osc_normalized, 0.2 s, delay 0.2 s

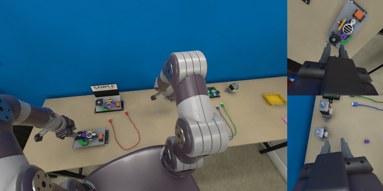R 386 -375 137, 11 -52 -84, -99 -13 -5, 37. L 381 228 122, 11 -8 -99, -99 -13 -9, 29. Base. Camera 12 -28 770, 57 -22 -79, -37 -93 0

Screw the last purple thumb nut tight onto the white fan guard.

[-0.209, 0.002, -0.079, 0.168, -0.033, -0.487, 0.22, 0.073, 0.189, 0.044, -0.202, -0.131, 0.448, 0.38, 0.000, 0.000, 0.000]
